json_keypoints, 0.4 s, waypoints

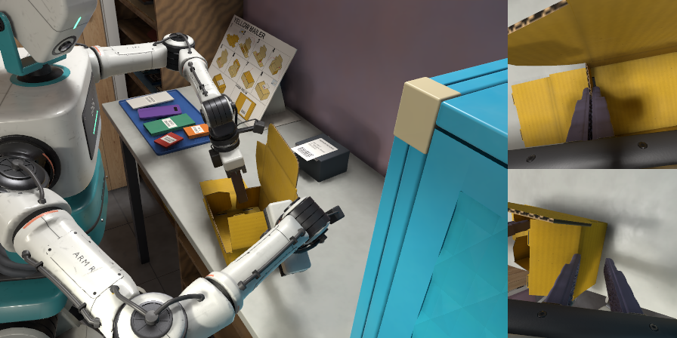R 471 -160 77, -8 56 -82, 11 -82 -57, 38. L 457 84 46, 23 2 -97, 7 -100 -1, 2. Base. Camera 285 -853 780, 17 81 -56, 98 -19 2
{"right": {"points": [480.3, -227.4, 175.4, 467.7, -136.2, 93.1, 474.1, -183.6, 60.1]}, "left": {"points": [429.4, 81.0, 162.8, 457.5, 73.1, 45.9, 456.1, 94.8, 46.1]}, "base": [0.0, 0.0, 0.000]}

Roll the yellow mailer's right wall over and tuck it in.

{"right": {"points": [477.2, -221.6, 175.1, 465.2, -127.3, 95.0, 472.0, -180.8, 57.8]}, "left": {"points": [430.3, 79.9, 156.4, 455.5, 73.5, 38.9, 454.3, 93.5, 39.3]}}
